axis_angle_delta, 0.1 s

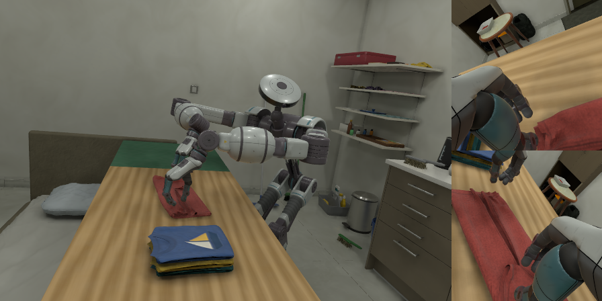R 752 -113 92, 0 0 -100, 98 18 0, 35, tips 21 31 153, 30 86 154, 6 86 155. L 973 113 80, -7 2 -100, -97 21 8, 27, tips 22 -35 153, 29 -82 154, 6 -84 154. Base. Camera 1723 971 551, -74 -64 -22, -67 74 11

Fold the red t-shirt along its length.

right position: 2.7 0.6 0.3; rotation: 0.00 0.00 1.00 6.0; gripper: 3.1; thumb: 0.0 0.2 0.0; index: 0.0 -0.4 0.0; middle: 0.0 -0.4 0.0
left position: -1.5 0.8 0.0; rotation: -0.08 -0.02 1.00 6.0; gripper: 2.4; thumb: 0.0 0.2 0.0; index: 0.0 0.0 0.1; middle: 0.0 0.2 0.0
base: 0.0 0.0 0.0
